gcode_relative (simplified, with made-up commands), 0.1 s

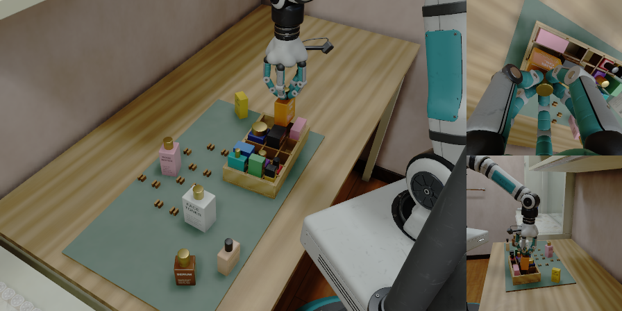R 538 34 930, -11 -2 -99, -14 99 0, 16, tips 0 -16 145, 16 -5 146, 9 14 146, -10 13 146, -15 -5 146. Base. Camera -215 538 1545, 66 -31 -69, -42 -91 1

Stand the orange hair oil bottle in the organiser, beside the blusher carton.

G91 G1 X-0.3 Y-0.1 Z-3.7 A0.0 B0.0 C0.0 S13.7
